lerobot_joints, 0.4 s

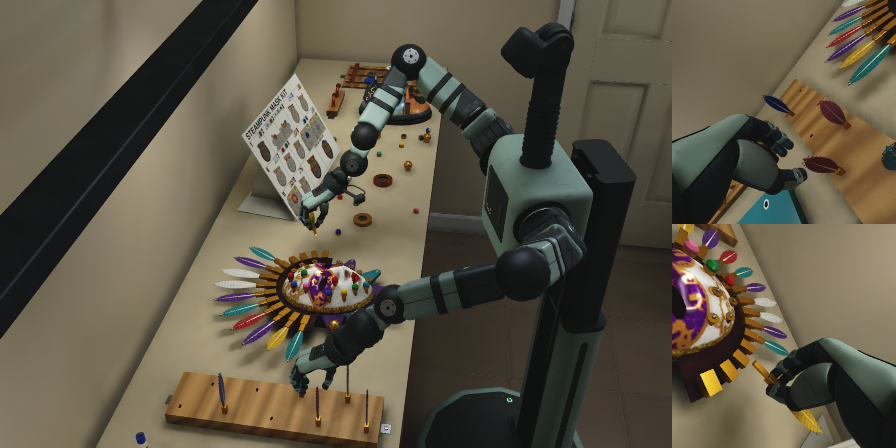R joints 134 36 28 117 28 20 -31, 535 -213 128, 9 -3 -100, 99 15 8, 4, tips 12 31 104, 19 48 105, 5 48 105, -8 36 46. L joints 138 50 22 92 25 -13 -61, 573 356 163, 0 0 -100, -96 28 0, 26, tips 12 -20 105, 18 -59 105, 4 -59 105, -11 -59 103. Torso joints 769. Base. Camera 615 1317 1249, -7 -80 -59, -99 10 -1
{"right_j1.pos": 134.2, "right_j2.pos": 35.6, "right_j3.pos": 28.3, "right_j4.pos": 116.6, "right_j5.pos": 28.2, "right_j6.pos": 19.6, "right_j7.pos": -30.8, "right_grip.pos": 5, "right_thumb_x.pos": 12.4, "right_thumb_y.pos": 30.8, "right_thumb_z.pos": 104.0, "right_index_x.pos": 19.0, "right_index_y.pos": 47.9, "right_index_z.pos": 104.7, "right_middle_x.pos": 4.8, "right_middle_y.pos": 47.6, "right_middle_z.pos": 105.0, "right_ring_x.pos": -8.5, "right_ring_y.pos": 36.1, "right_ring_z.pos": 46.4, "left_j1.pos": 138.0, "left_j2.pos": 49.7, "left_j3.pos": 22.2, "left_j4.pos": 91.6, "left_j5.pos": 24.8, "left_j6.pos": -13.4, "left_j7.pos": -61.3, "left_grip.pos": 32, "left_thumb_x.pos": 12.3, "left_thumb_y.pos": -20.2, "left_thumb_z.pos": 104.7, "left_index_x.pos": 17.8, "left_index_y.pos": -58.6, "left_index_z.pos": 105.0, "left_middle_x.pos": 3.6, "left_middle_y.pos": -58.9, "left_middle_z.pos": 105.3, "left_ring_x.pos": -10.9, "left_ring_y.pos": -59.0, "left_ring_z.pos": 102.6, "t1.pos": 769.3, "forward.pos": 0.0, "left.pos": 0.0, "turn_left.pos": 0.0}

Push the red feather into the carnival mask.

{"right_j1.pos": 125.5, "right_j2.pos": 36.9, "right_j3.pos": 27.5, "right_j4.pos": 110.4, "right_j5.pos": 25.2, "right_j6.pos": 20.2, "right_j7.pos": -29.5, "right_grip.pos": 0, "right_thumb_x.pos": 14.0, "right_thumb_y.pos": 45.9, "right_thumb_z.pos": 97.9, "right_index_x.pos": 18.0, "right_index_y.pos": 41.0, "right_index_z.pos": 102.2, "right_middle_x.pos": 4.5, "right_middle_y.pos": 39.6, "right_middle_z.pos": 101.1, "right_ring_x.pos": -8.4, "right_ring_y.pos": 36.2, "right_ring_z.pos": 46.3, "left_j1.pos": 132.4, "left_j2.pos": 50.4, "left_j3.pos": 22.2, "left_j4.pos": 91.9, "left_j5.pos": 20.4, "left_j6.pos": -9.4, "left_j7.pos": -62.0, "left_grip.pos": 32, "left_thumb_x.pos": 12.2, "left_thumb_y.pos": -20.1, "left_thumb_z.pos": 104.7, "left_index_x.pos": 17.8, "left_index_y.pos": -59.2, "left_index_z.pos": 105.0, "left_middle_x.pos": 3.7, "left_middle_y.pos": -58.8, "left_middle_z.pos": 105.5, "left_ring_x.pos": -10.8, "left_ring_y.pos": -58.9, "left_ring_z.pos": 102.5, "t1.pos": 768.3, "forward.pos": 0.1, "left.pos": 0.1, "turn_left.pos": 0.0}
